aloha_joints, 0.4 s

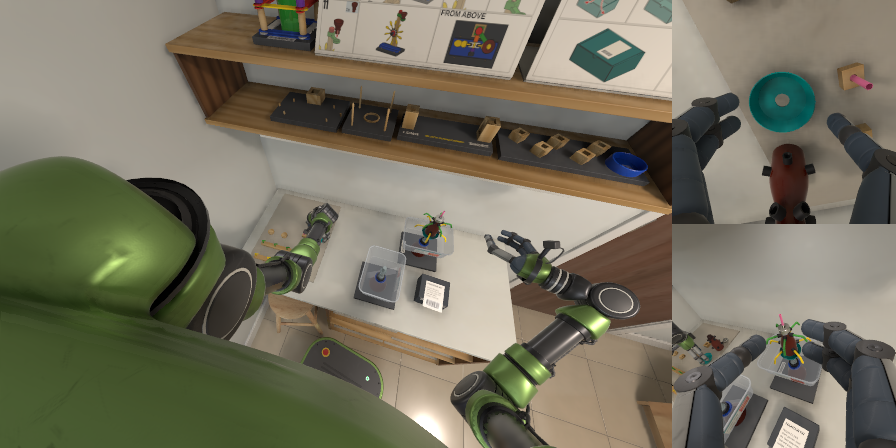R joints 26 13 103 87 -109 42, 602 -222 456, 72 61 -34, 61 -79 -12, 32, tips 0 -25 145, 12 24 147, -12 24 147. L joints 12 20 51 -43 -60 -96, 560 390 57, 0 0 -100, 21 98 0, 80, tips 0 49 146, 12 -48 146, -12 -48 147. Torso joints 786. Base. Camera 96 34 1019, 48 26 -83, 48 -88 0
[0.212, 0.343, 0.897, -0.742, -1.048, -1.671, 0.64, 0.000, 0.049, 0.146, 0.012, -0.048, 0.146, -0.012, -0.048, 0.147, 0.446, 0.223, 1.795, 1.518, -1.903, 0.729, 0.26, 0.000, -0.025, 0.145, 0.012, 0.024, 0.147, -0.012, 0.024, 0.147, 0.786, 0.000, 0.000, 0.000]

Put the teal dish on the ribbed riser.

[0.211, 0.403, 0.715, -0.796, -0.961, -1.568, 0.64, 0.000, 0.050, 0.146, 0.012, -0.048, 0.147, -0.012, -0.048, 0.147, 0.447, 0.223, 1.795, 1.518, -1.903, 0.729, 0.26, 0.000, -0.025, 0.145, 0.012, 0.024, 0.147, -0.012, 0.024, 0.147, 0.786, 0.000, 0.000, 0.000]
